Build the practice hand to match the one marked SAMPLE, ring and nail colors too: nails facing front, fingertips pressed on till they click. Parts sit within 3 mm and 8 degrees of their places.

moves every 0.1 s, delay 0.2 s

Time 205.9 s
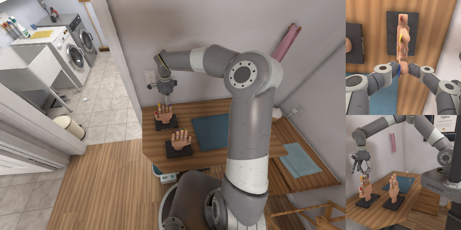C553 R488650391499600504478496598011t500482675i530600674m500516677r470600675e548547317 E520554

R499503500
R499507500
R500508500
R500508499
R500508499
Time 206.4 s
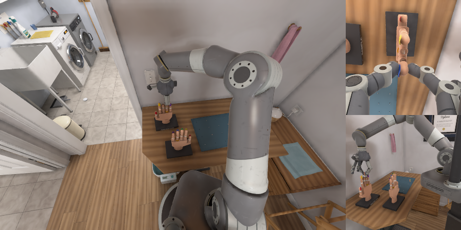C553 R488652392499600504478496597011t500482675i530600674m500516677r470600675e548548317 E520554

R500508500
R500509500
R500509500t500522490i500499500m500466482
R500509500
R500507500t500523489i500498501m500464481
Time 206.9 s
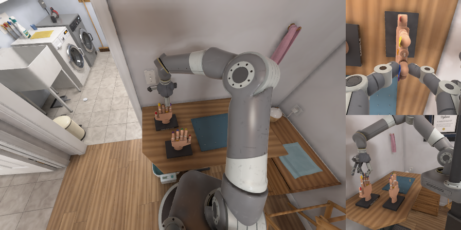C553 R488654392499600505478495597011t500482675i530600674m500516677r470600675e547549318 E520554

R500500500i500497501
R500497500
R500497500
Ri500498501
hold
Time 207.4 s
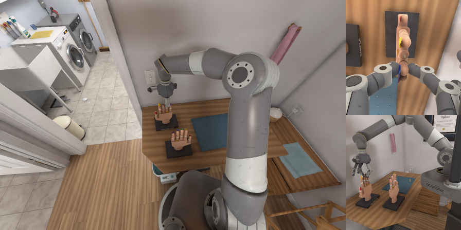C553 R488655391499600504478496598011t500482675i530596676m500516677r470600675e548549318 E520554

hold
hold
hold
hold
Rt500522490m500465482
hold
hold
hold
Rt500521490m500467483
Rt500521491m500468484
hold
Rm500469484
Rt500520491
Rm500470485
hold
hold
hold
Rt500519492
Rm500471486
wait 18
R500500499
R500502499t500514494m500478490
R500501499t500505498m500492497
R500498499t500499500m500501500
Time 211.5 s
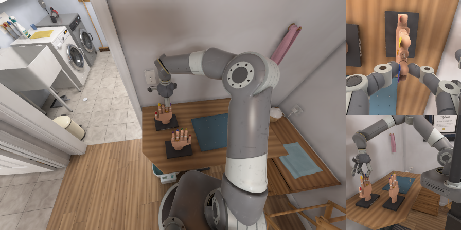C553 R488655391499600504478495597011t500481675i530594677m500516678r470600675e547549318 E520554

R500495500t500498500m500502500
R500490500t500497500m500502500
R500479500t500496500m500503500
R502469499t500493500i500515492m500506500r500512493
R510461497t500495500i500520488r500518488
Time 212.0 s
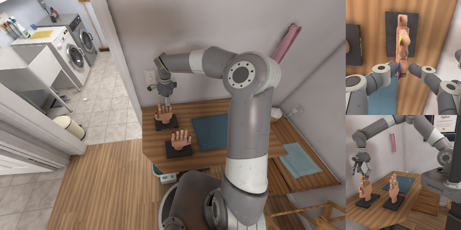C553 R488652391499600504478496597018t500478676i530594677m500519678r470600675e547548317 E520554

R520461494i500520487r500516488
R534481490i500515489r500509492e518484480
R545504487i500512491r500507494e524487482
R549517486i500507495e524490483
R549521486i500504497
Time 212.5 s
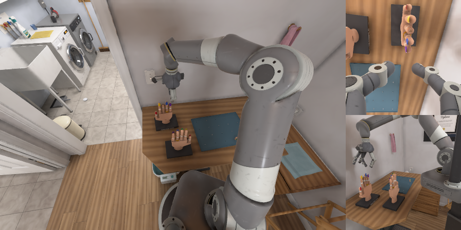C553 R499637388499600505478495597029t500473676i530618662m500525678r470614666e552540308 E520554

R547523486i500502499
R547523486
R548522486
R548522486
R547522486i500502498
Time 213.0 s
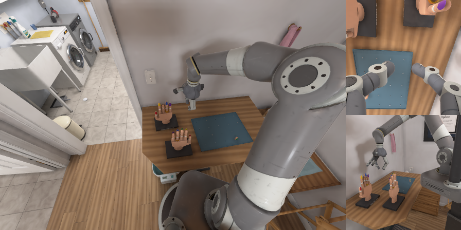C553 R526649381499600505478495597029t500473676i530624658m500525678r470615665e564535299 E520554

R547522486500501499500
R547522486e520502493
R547522486e522504494
R548523486
R547523486
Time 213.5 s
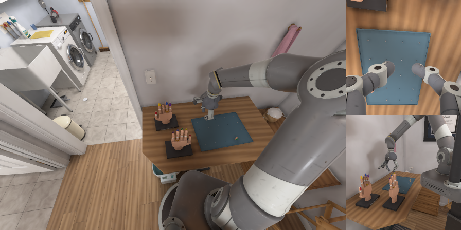C553 R553662373499600504479495598029t500473676i530623659m500525678r470615665e574535293 E520554

R547522486500501500500
R547522486
R548522486
R547522486
R547522486
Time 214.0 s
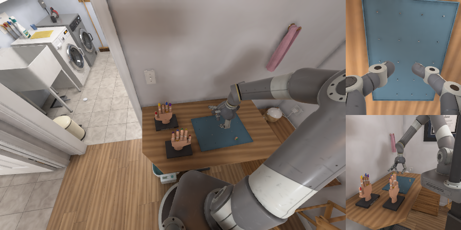C553 R579675366499600504479495598029t500473676i530623659m500525678r470615665e585538291 E520554

R547522486
R547524486e526516496
R544525487e527518497
R536527490
R526528493
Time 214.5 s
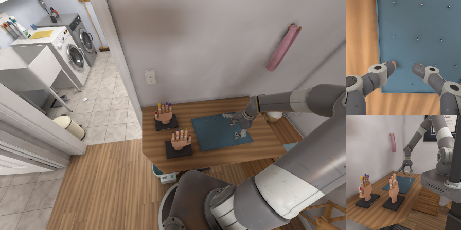C553 R606688358499600504479496598029t500473676i530623659m500525678r470615665e599545289 E520554

R514525495
R506518498
R502509500
R500503500
hold
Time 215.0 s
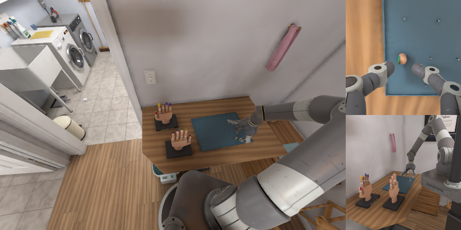C553 R616701356499600504480496598029t500473676i530623659m500525678r470615665e608554291 E520554

hold
R500510500
R500520499i500502498m500499500r500510492
R500521500t500505499i500501499m500492498r500509493
R500516500t500502500i500502498m500498500r500508493
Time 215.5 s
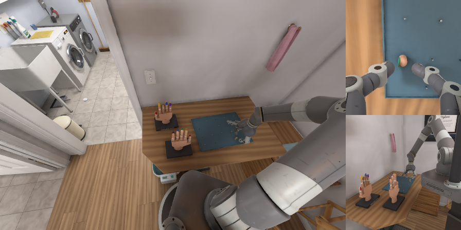C553 R616704356499600504480496598029t500473676i530623659m500525678r470615665e609555293 E520554

R499508500t500507498i500501499m500490497r500503497
R500502500t500500501i500504497m500502501r500502498
Rt500499501
Rt500502501i500503497m500499502
Rt500504500i500501499r500501499
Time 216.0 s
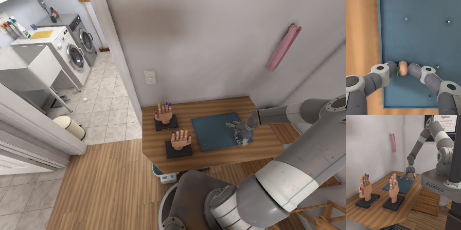C553 R616710356499600504479496598019t500477675i530623659m500519677r470624658e610560296 E520554

Rt500505500m500495500
Rt500505500m500496499
Rt500509496i500497503m500484493r500497503
Rt500518491i500493506m500469484r500493506
R500499500t500522489i500493506m500464480r500493506
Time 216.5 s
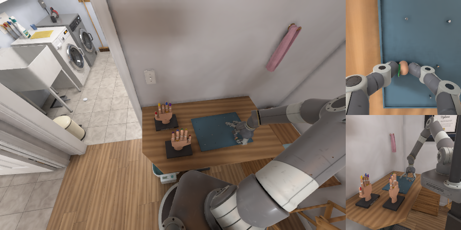C553 R616710356499600504479495598015t500480676i530625657m500518679r470625657e610560296 E520554

R500494500t500521490i500492506m500466482r500492506
R499488500t500523489i500492506m500463479r500492506
R498479500i500492506m500461478r500492506
R493472502i500492505r500492505
R479470505i500492505r500492505
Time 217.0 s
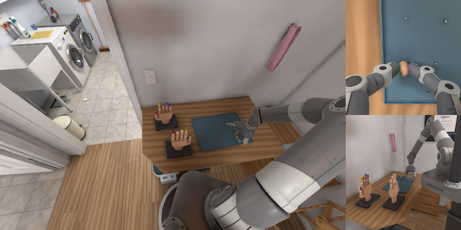C553 R616706356499600504480495598011t500482675i530614666m500516677r470613666e609558295 E520554

R465472510i500492505m500462479r500492505
R456475512i500492505r500492505e477483502
R453477513e477485504
R452478513e476486505
R452478514
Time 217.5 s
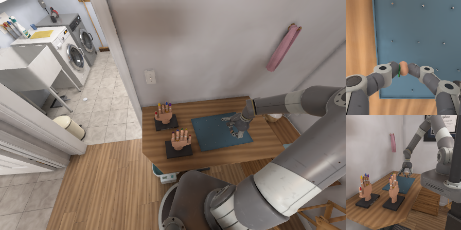C553 R599690360499600505479495598011t500482675i530601674m500516677r470601674e600547292 E520554

R452479513
R452478513
R452477513
R452478513
R452478513
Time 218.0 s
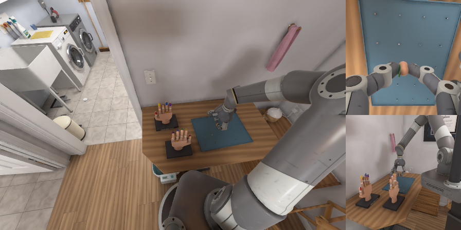C553 R572678367499600505480495598011t500482675i530599675m500516677r470599675e585540294 E520554

R452478513m500463479
R452478513e484498506
R452478513
R453478514500499500500
R452478513
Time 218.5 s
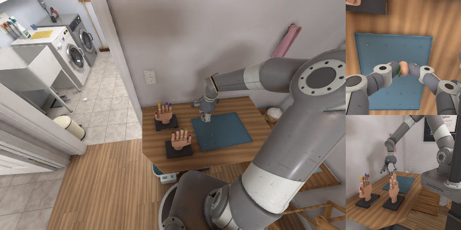C553 R545666374499600505480495598011t500482675i530599675m500516677r470599675e573536297 E520554

R452478513
R452478513
R452478513
R452479513
R452479513
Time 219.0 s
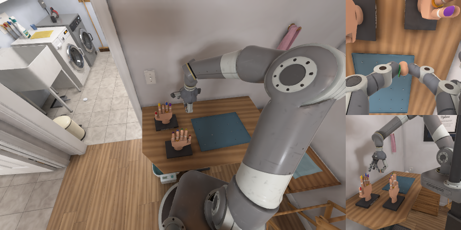C553 R518653381500600504479496598011t500482675i530599675m500516677r470599675e562536301 E520554

R453478513e482510515
R453478513500499501500
R454481513
R464498510
R477516506
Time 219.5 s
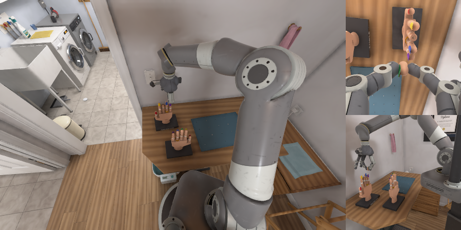C553 R491641388499600504478496598011t500482675i530599675m500516677r470599675e550541309 E520554

R490522503
R498518501
R501510499
hold
R501500500
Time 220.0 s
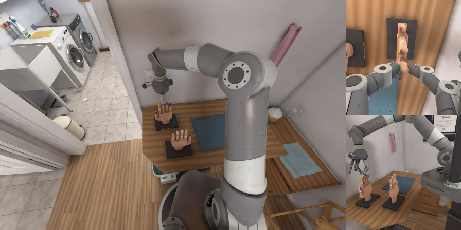C553 R482648390499600504478496598011t500482675i530599675m500516677r470599675e544547316 E520554

hold
R500500500
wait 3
R500504500
R500507500
R500508500
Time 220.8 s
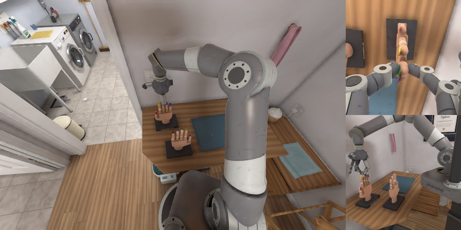C553 R482648390499600504478496597011t500482675i530599675m500516677r470599675e544547316 E520554

R500508500
R500507500
R500508499
R500509500
R500509500t500524488m500461478
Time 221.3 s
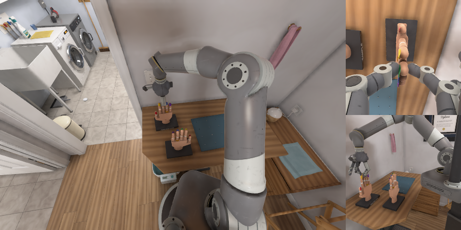C553 R482652390499600504478495597011t500482674i530599675m500516677r470599675e544548318 E520554

R500509500
Rm500460477
R500501500t500525488
R500497499
hold
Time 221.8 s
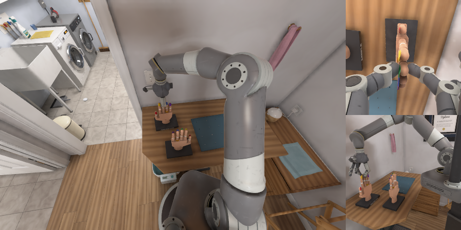C553 R482654390499600505478495597011t500482674i530599675m500516677r470599675e543549318 E520554

hold
hold
R500500500
R500502499t500519491m500469484
R500500499t500507498m500489496
R500498500t500499500m500501500
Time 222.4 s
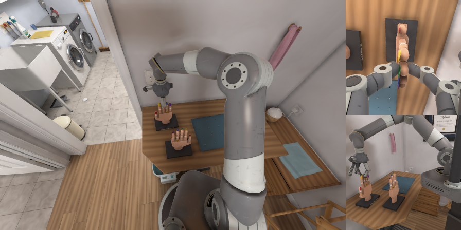C553 R482653390499600504478496597011t500482674i530599675m500516677r470599675e544548318 E520554

R500495500t500498500m500502500
R500491500t500500499m500499500
R500481500t500499499m500500499
R501472499t500494500i500505497m500506500r500505497
R503465494t500489501i500514491m500510500r500514491e504488487
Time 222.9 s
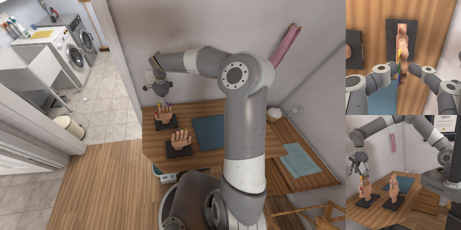C553 R482650390499600504478496597016t500480675i530599675m500518678r470599675e544548317 E520554

R505463488t500491501i500515491r500515491e506485483
R510472479t500495501i500515490r500515490e508481477
R513485472i500512490r500512490
R511493475i500508493r500508493
R508496482i500506495
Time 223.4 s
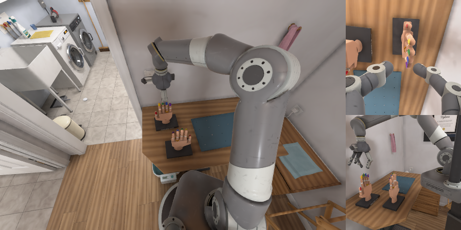C553 R485634383499600505478495597034t500470675i530617664m500527678r470617664e546540308 E520554

R504499491i500504497
R502500497r500505496
hold
R500500500r500505496
Rr500504496
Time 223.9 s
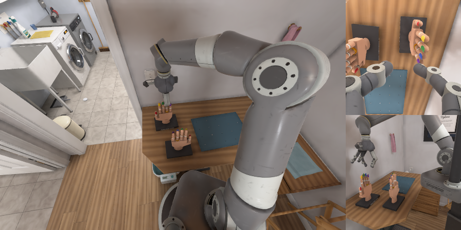C553 R488632376499600504478495597035t500470676i530625657m500528678r470620661e549534300 E520554

hold
hold
hold
hold
hold
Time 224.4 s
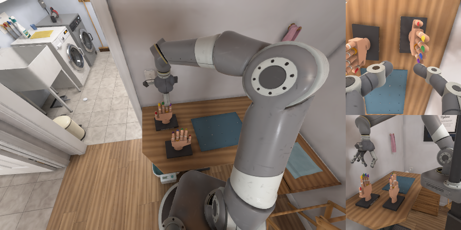C553 R488632376499600504478496597035t500470676i530625657m500528678r470625657e549534300 E520554

hold
hold
hold
hold
hold
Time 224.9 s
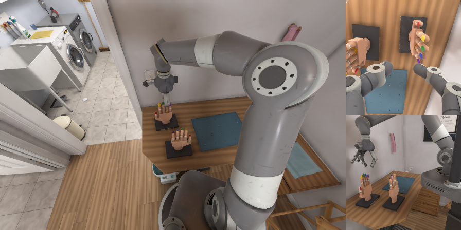C553 R488632377499600504478496597035t500470676i530625657m500528678r470625657e549534300 E520554

done
